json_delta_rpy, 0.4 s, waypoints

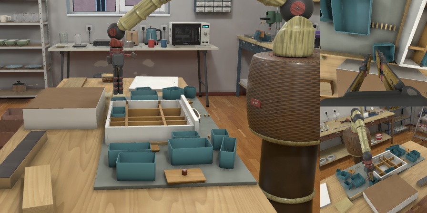R 643 -496 108, 0 0 -100, 13 99 0, 16. Base. Camera 1140 1201 509, -38 -89 -27, -92 39 0

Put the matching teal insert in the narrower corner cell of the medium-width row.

{"arm": {"position": {"x": 0.6, "y": 0.4, "z": -30.3}, "rotation": {"roll": 0.4, "pitch": 0.0, "yaw": 0.3}}, "base": {"forward": 0.1, "left": 0.1, "turn_left": 0.0}}
